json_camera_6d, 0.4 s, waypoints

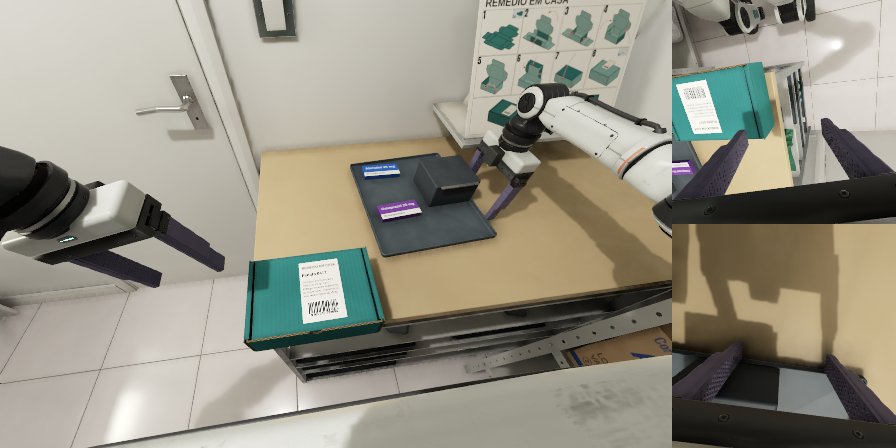R 380 -69 681, -3 62 78, 20 77 -61, 112. L -233 71 389, 23 50 84, -96 25 12, 100. Base. Head -8 52. Camera 1352, 0 -61 -79
{"right": {"position": [0.380, -0.069, 0.681], "rotation": [0.979, -0.138, 0.152, 0.203, 0.770, -0.605], "gripper": 0.112}, "left": {"position": [-0.233, 0.071, 0.389], "rotation": [0.151, 0.831, -0.536, -0.962, 0.249, 0.115], "gripper": 0.100}, "base": [0.000, 0.000, 0.000], "head": [-0.139, 0.909]}

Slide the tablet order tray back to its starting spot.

{"right": {"position": [0.320, -0.064, 0.675], "rotation": [0.974, -0.112, 0.199, 0.212, 0.767, -0.605], "gripper": 0.112}, "left": {"position": [-0.234, 0.071, 0.390], "rotation": [0.151, 0.831, -0.536, -0.961, 0.250, 0.116], "gripper": 0.100}, "base": [0.000, 0.000, 0.000], "head": [-0.142, 0.908]}
